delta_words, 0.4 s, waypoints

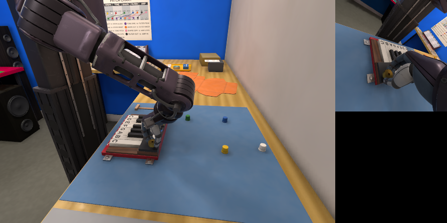R -49 316 425, 0 100 1, -63 -1 78, 17, tips 13 24 104, 19 55 105, 5 53 105, -8 36 47, -18 35 43. Base. Camera 374, -1 46 89, 100 2 0

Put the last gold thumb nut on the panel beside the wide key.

R down 2 away 1 cw 21 close 15t501516495i499492497m500492496r500499501l500500500
